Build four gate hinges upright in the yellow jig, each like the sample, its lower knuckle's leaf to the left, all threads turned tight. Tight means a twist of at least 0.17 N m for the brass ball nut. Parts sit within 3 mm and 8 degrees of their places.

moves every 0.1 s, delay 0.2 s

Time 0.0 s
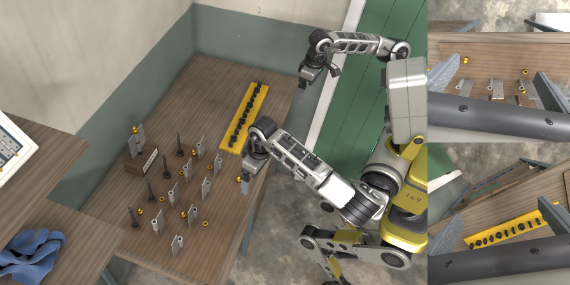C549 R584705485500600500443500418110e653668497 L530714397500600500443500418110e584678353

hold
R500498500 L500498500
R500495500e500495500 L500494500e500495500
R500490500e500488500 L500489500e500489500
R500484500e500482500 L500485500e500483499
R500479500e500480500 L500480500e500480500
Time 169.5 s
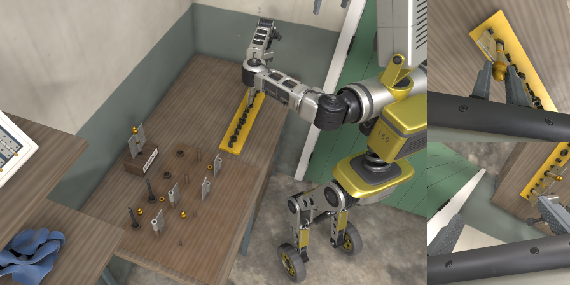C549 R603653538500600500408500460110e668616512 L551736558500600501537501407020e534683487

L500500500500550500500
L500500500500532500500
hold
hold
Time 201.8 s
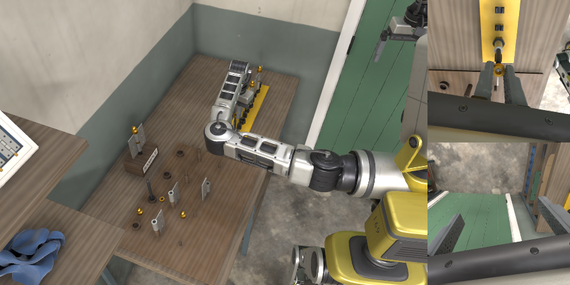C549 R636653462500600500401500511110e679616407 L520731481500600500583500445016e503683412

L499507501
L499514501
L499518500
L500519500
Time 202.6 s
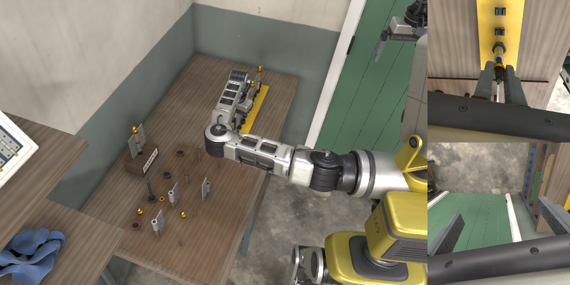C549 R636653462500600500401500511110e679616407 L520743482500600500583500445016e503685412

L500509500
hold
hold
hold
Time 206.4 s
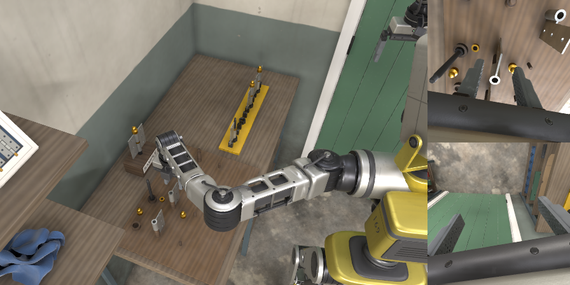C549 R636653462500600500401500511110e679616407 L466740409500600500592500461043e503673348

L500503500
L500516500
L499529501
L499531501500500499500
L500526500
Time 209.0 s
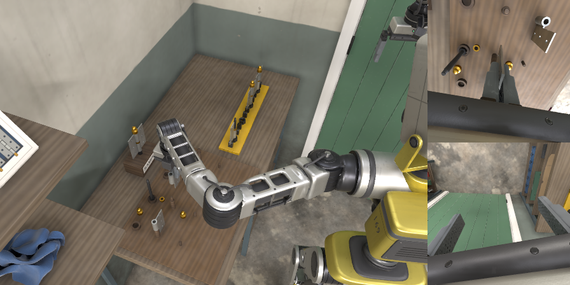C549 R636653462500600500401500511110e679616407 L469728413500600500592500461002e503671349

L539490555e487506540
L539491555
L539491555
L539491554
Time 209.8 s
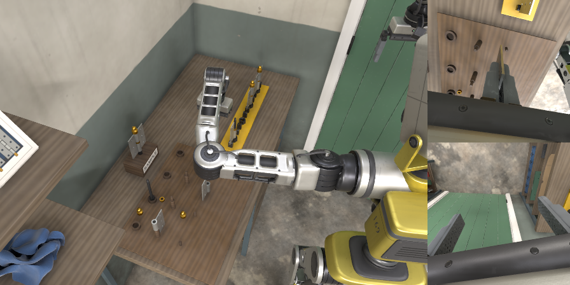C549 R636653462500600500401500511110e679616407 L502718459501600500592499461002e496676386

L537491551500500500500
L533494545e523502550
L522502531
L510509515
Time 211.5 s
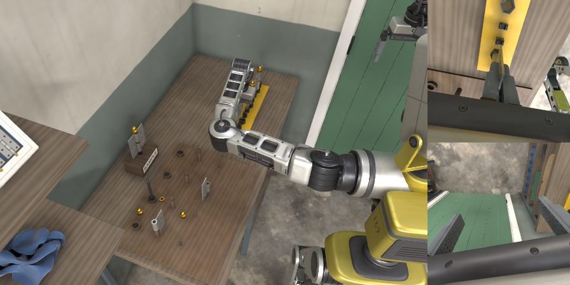C549 R636653462500600500401500511110e679616407 L523734488500600500592500462002e507687418

L500522500
L500519500
L500514500
L500508500
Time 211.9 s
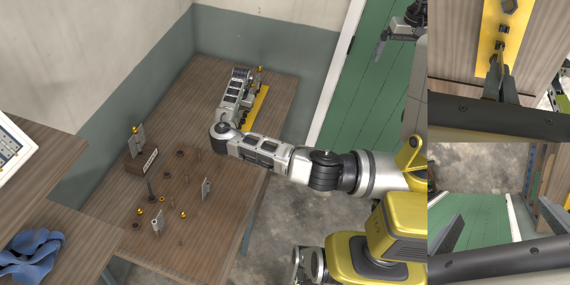C549 R636653462500600500401500511110e679616407 L523744488500600500592500462002e507690418

hold
hold
hold
L500500500
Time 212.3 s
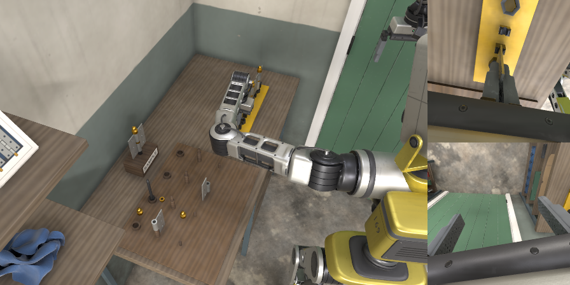C549 R636653462500600500401500511110e679616407 L523747488500600500592500462002e507691418

hold
hold
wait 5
L500500500500500500516
hold
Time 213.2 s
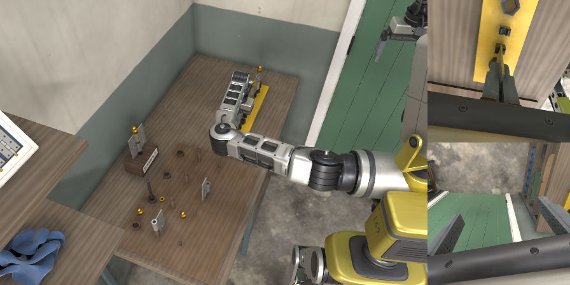C549 R636653462500600500401500511110e679616407 L523747488500600500592500462002e507691418

hold
hold
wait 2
L500492500
L500482500
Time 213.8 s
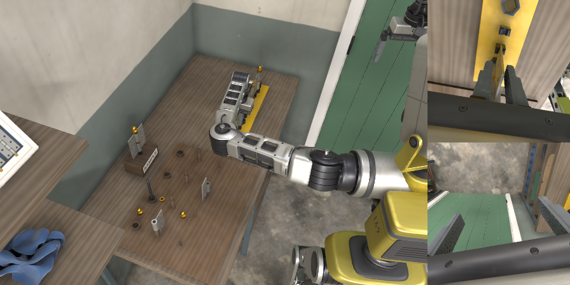C549 R636653462500600500401500511110e679616407 L523747488500600500592500462018e507691418

L500470500
L499461498500500500527
L494455488500504500500
L488457476500510500500
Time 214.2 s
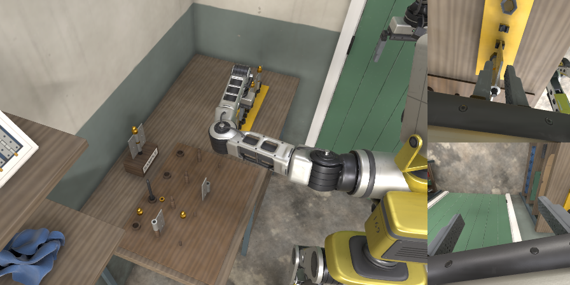C549 R636653462500600500401500511110e679616407 L523738488500600500592500462019e507689418

L479476461500515500500
L473497450500520500500
L470509445499522500500
L470511444499523500500
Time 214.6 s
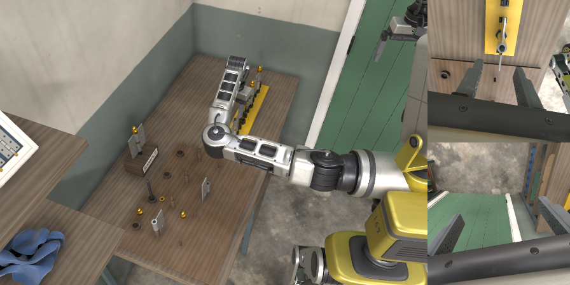C549 R636653462500600500401500511110e679616407 L516724475500600501585501447045e502683409

L471511444500523500500
L471511444500522500500e500480440
L471511445499522500500e506481444
L471512445499522499500e510483449
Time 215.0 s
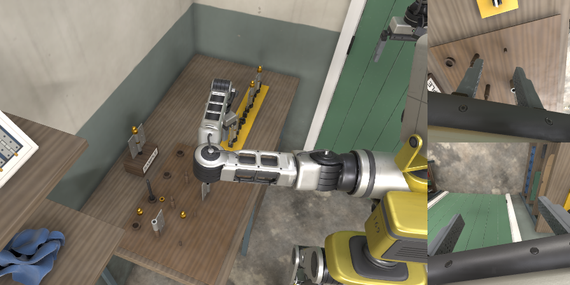C549 R636653462500600500401500511110e679616407 L503729451499600501562501421045e496674382

L470511445499522500500e514484451
L470511445500523500500e516489455
L471511444499523500500e517493460
L471511445499522500500e518496463
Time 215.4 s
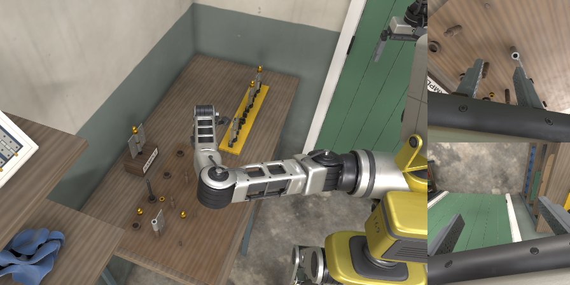C549 R636653462500600500401500511110e679616407 L490734427500600500533501406045e500667359

L471515446500522500500e517499469
L473521449500521500500e515503474
L479531461500516500500e508508485
L486538474499511500500e501512495
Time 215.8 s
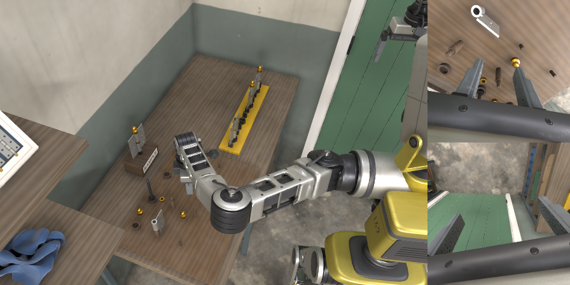C549 R636653462500600500401500511110e679616407 L478740404500600501501501400045e508665343

L492533487499506501500
L497522496
L500511499
L500503500500500500500
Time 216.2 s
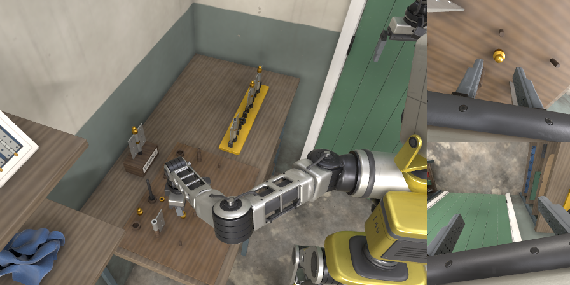C549 R636653462500600500401500511110e679616407 L472754394500600500487500401045e509669339

hold
hold
L500512501
L501524501
L500526501
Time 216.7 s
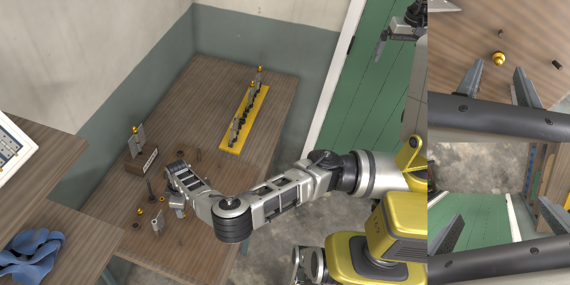C549 R636653462500600500401500511110e679616407 L472755394500600500487500401045e509670340

L500521500e497510503
L500512500e498507502
hold
hold
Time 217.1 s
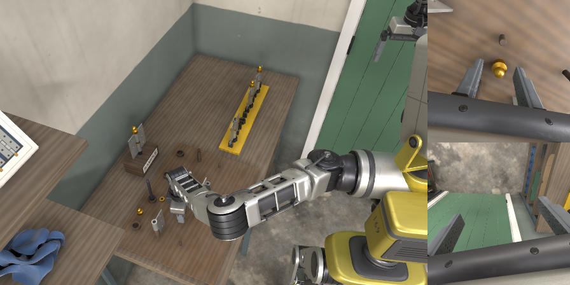C549 R636653462500600500401500511110e679616407 L472765394500600500487500401045e506673342

L500499500500500500460
L500499500500500500460
L500500500500500500460
hold
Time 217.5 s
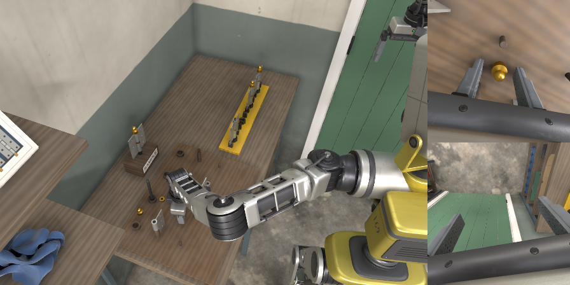C549 R636653462500600500401500511110e679616407 L472766394500600500487500401040e506674343

hold
hold
L500487500
L501472501500498500500
L504456505500492500500e508487490
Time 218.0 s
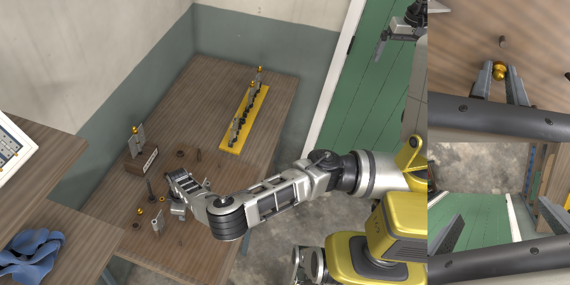C549 R636653462500600500401500511110e679616407 L472766394500600500487500401020e506674343

L507448511500485500500
L510454518500476500500
L513468524500468499500
L514482527500465499500
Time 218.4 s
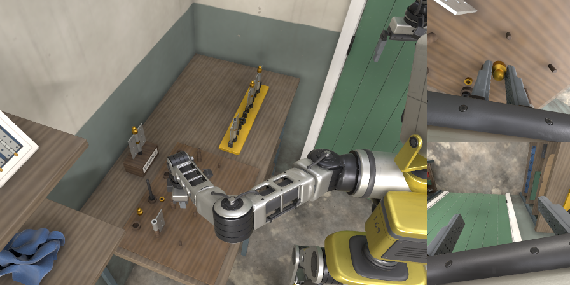C549 R636653462500600500401500511110e679616407 L474746397499600500503500400020e509668339

L514491527500464500500e492498514
L514494527501464500500
L514494526501463500500
L514494526500463500500
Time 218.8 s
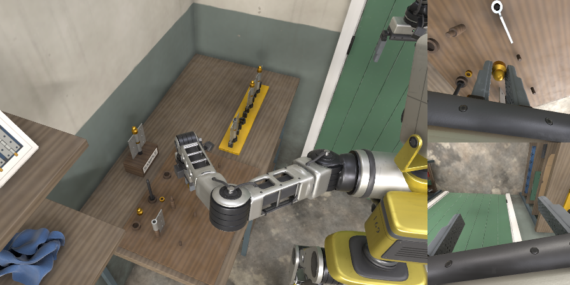C549 R636653462500600500401500511110e679616407 L480739409500600500553500415020e507664344

L515495527500464500500e491501518
L515495526500464500500e491504519
L514494526501464500500
L514494526501464500500
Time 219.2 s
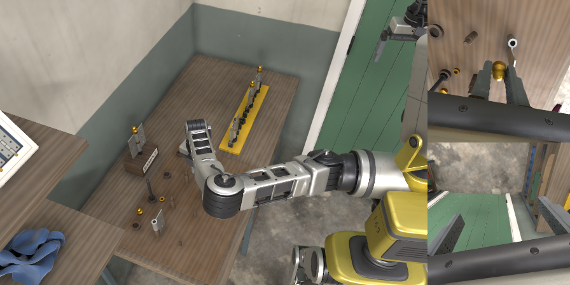C549 R636653462500600500401500511110e679616407 L487737420500600500589500454020e504664351

L514494527500463500500
L514494527500463499500
L514494526500464500500
L514494526500464500500e493511523
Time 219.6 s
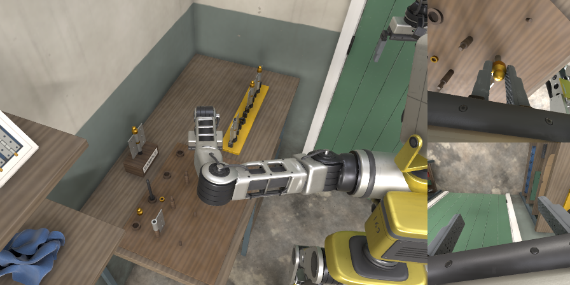C549 R636653462500600500401500511110e679616407 L493734432500600500600500507020e500664360

L514494526500464500500
L514494527501463500500
L514495526500463500500
L514494526500464500500
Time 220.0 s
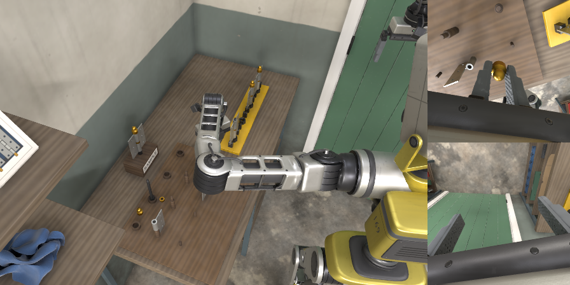C549 R636653462500600500401500511110e679616407 L499732443500600500582500557020e497668370

L514494526500464500500
L514495526500463500500
L514495526500463500500
L515494526500464500500
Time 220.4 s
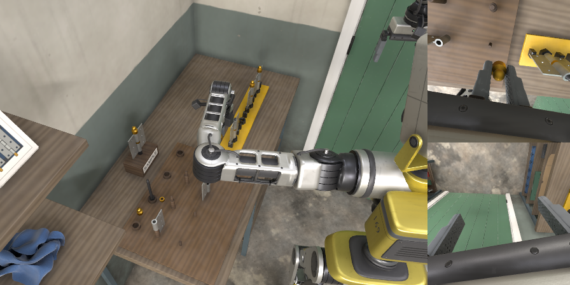C549 R636653462500600500401500511110e680616407 L505729454500600500540500592020e496673381

L515494526500464500500
L514494526500464500500
L514494526500464500500
L514494526500464500500
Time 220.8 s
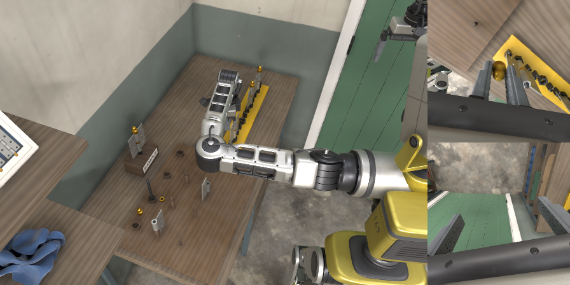C549 R636653462500600500401500511110e680616407 L512727466500600500487500599020e497679394

L514495526500464500500
L513500524501466501500
L511506521501471501500e509505521
L507512513500482500500
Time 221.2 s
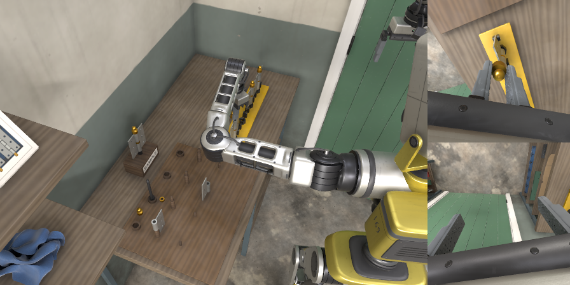C549 R636653462500600500401500511110e680616407 L518724477500600500438500579020e501685407

L503515506500492500500
L501512501
hold
hold
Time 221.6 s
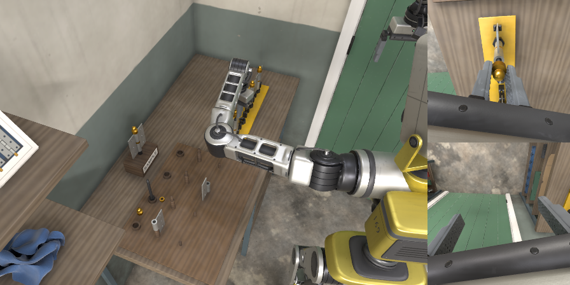C549 R636653462500600500401500511110e679616407 L520730482500600500422500562020e504687413

hold
L499504500
L499508500
L499509500
L499508500
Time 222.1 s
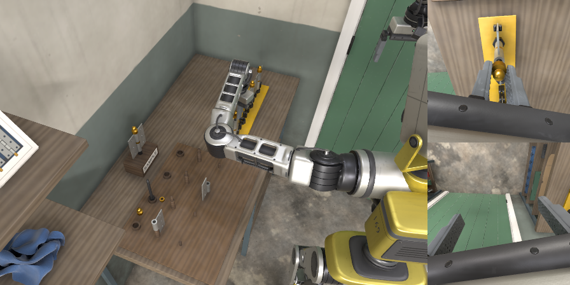C549 R636653462500600500401500511110e679616407 L520731482499600500422500562020e503687412

hold
L500501500500499500500
L500501500
L500501500500500500500
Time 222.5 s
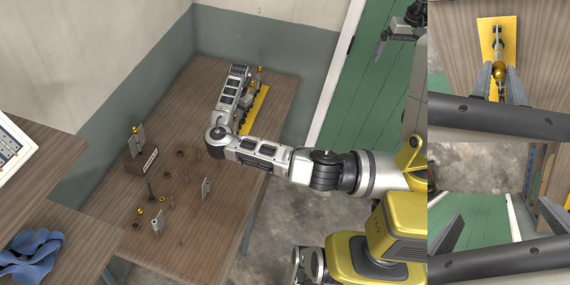C549 R636653462500600500401500511110e679616407 L520734482500600500422500562020e503688412

L500501500500504500500
L500501500500524500500
L500501500500546500500
L500501500500556500500
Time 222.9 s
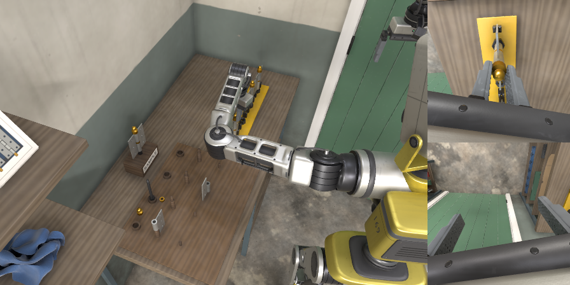C549 R636653462500600500401500511110e679616407 L520734482500600500423500564020e503688412

L500501500500558500500
L500501500499559500500
L500501500499559500500
L500501500500558500500
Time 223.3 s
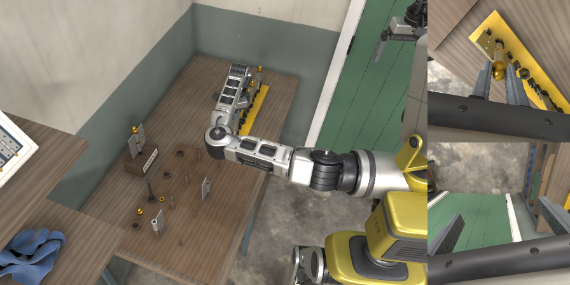C549 R636653462500600500401500511110e679616407 L520734482500600500488500599020e503688412

L500501499500558500500
L500501500500559500500
L499501500500559501500
L499501500500558501500
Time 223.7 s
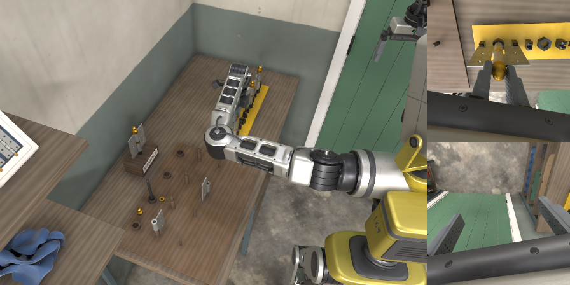C549 R636653462500600500401500511110e679616407 L520734482500600500568500573020e503688412

L499501500500558500500
L500501500499558500500e500496501
L500501500500558501500
L500501500500559501500
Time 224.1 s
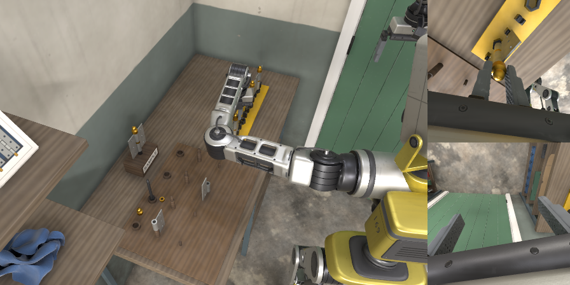C549 R636653462500600500401500511110e679616407 L520734482501600500600500495020e503688412

L499501500500559500500
L499501501500558500500
L500501501500558500500
L500501500500559501500
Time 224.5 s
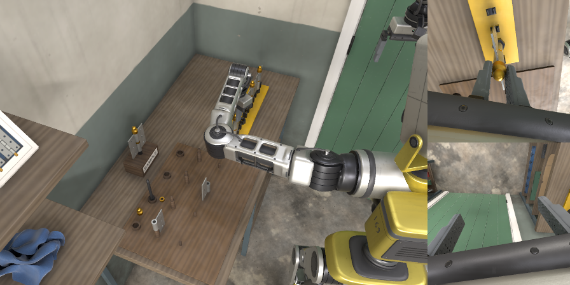C549 R636653462500600500401500511110e679616407 L520734481500600500560500420020e503687412

L500501500500559501500
L500501500500558500500
L500501500500558500500
L500501500500558500500
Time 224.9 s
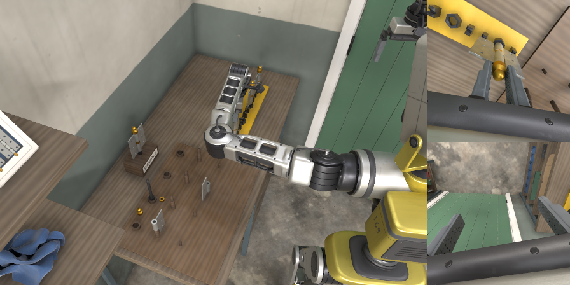C549 R636653462500600500401500511110e679616407 L520734482500600500478500403020e503687412

L500501500500559500500
L500501500500559500500
L500501500499554500500
L500501500499534500500
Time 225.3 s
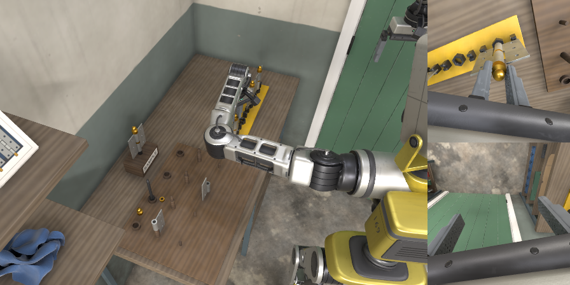C549 R636653462500600500401500511110e679616407 L520734482500600500411500454020e503687412

L500501500500513500500
hold
hold
L500501500500499500510
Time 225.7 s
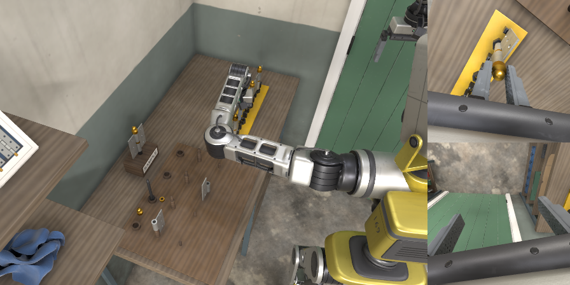C549 R636653462500600500401500511110e679616407 L520734482500600500400500505020e503687412

hold
hold
hold
L500500500500496500500
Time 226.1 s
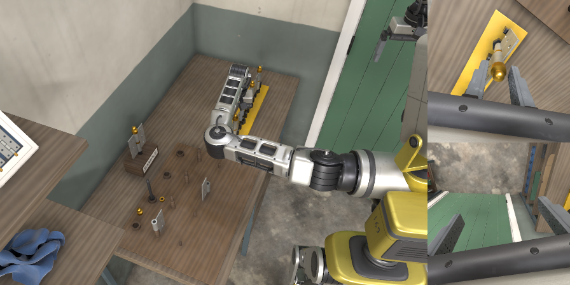C549 R636653462500600500401500511110e679616407 L520734481500600500400500505030e503687412

L500500501500476500500
L500500501500453500500
L500500500500443500500e500498501
L500500500500441500500
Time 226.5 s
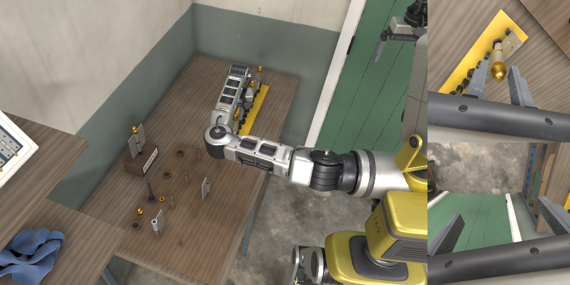C549 R636653462500600500401500511110e679616407 L520734482500600500402500480030e503687412

L500499500500440500500
L500500500500441500500
L500500500501441500500
L500500500501440500500
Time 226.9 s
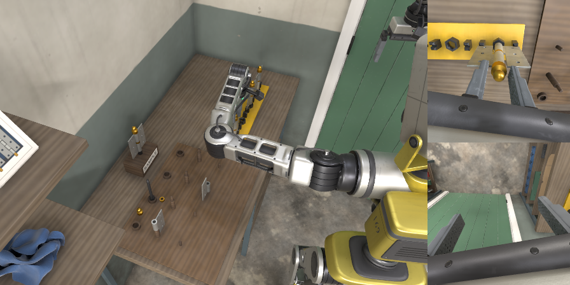C549 R636653462500600500401500511110e679616407 L520734482500600500463500407030e503687412

L500500500500440500500
L500500500500441499500
L500500500500441500500
L500500499500441500500
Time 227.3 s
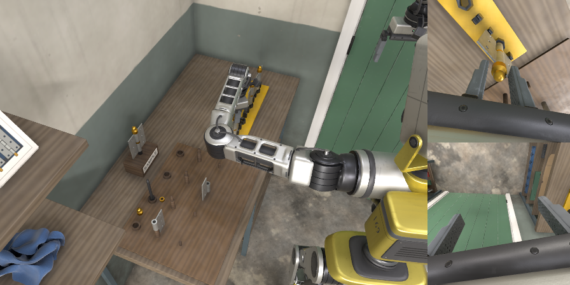C549 R636653462500600500401500511110e679616407 L520734482500600500539500408030e503687412

L500500500500441500500e499497498
L500499500500440500500
L500499500500440500500
L500501500500441500500
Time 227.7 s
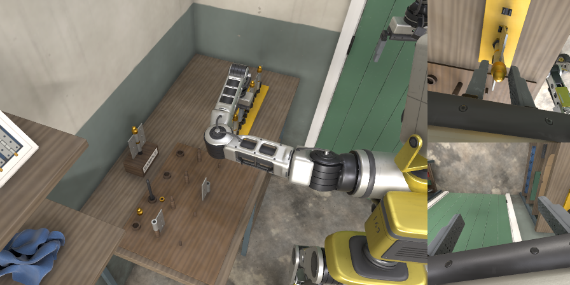C549 R636653462500600500401500511110e679616407 L520734482500600500596500472030e503687412

L500500500500441500500
L500500500500441500500
L500500500500441500500
L500500500500440500500
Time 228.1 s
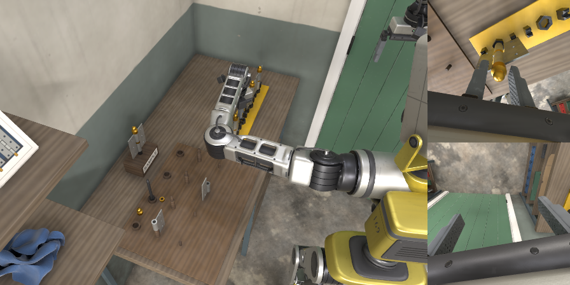C549 R636653462500600500401500511110e679616407 L520734482500600500582500557030e503687412

L500500500500440500500
L500500500500441500500
L500500500500441500500
L500500500500441500500
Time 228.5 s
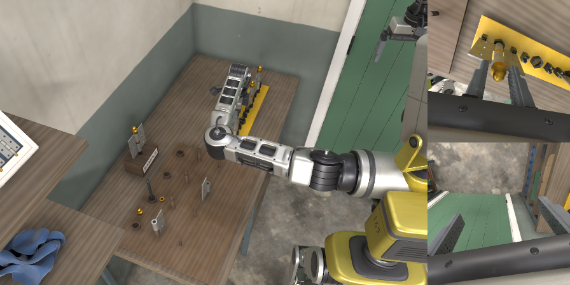C549 R636653462500600500401500511110e679616407 L520734482500600500508500600030e503688412

L500500500500440500500
L500500500500444500500e500498501
L500500500500465500500
hold
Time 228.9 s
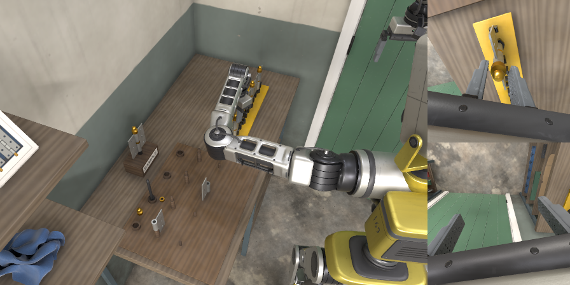C549 R636653462500600500401500511110e679616407 L520734482500600500428500570030e503688412

hold
hold
L500500500500500500469
hold
hold
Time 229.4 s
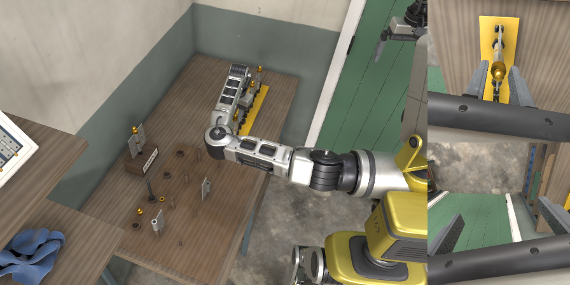C549 R636653462500600500401500511110e679616407 L520734482500600500416500554030e503688412

hold
L500500500500513500500
L500500500499537500500
L500500500499554500500
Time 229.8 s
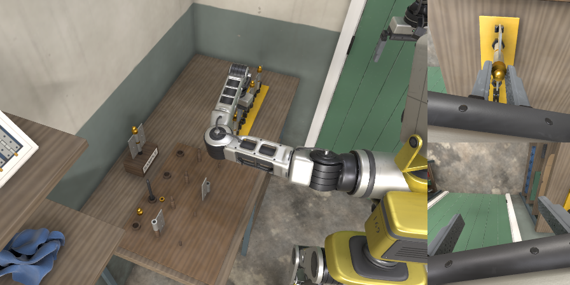C549 R636653462500600500401500511110e679616407 L520734482500600500416500554021e503688412

L500500500500558500500
L500500499500559500500
L500500500500560500500
L500500500500560500500
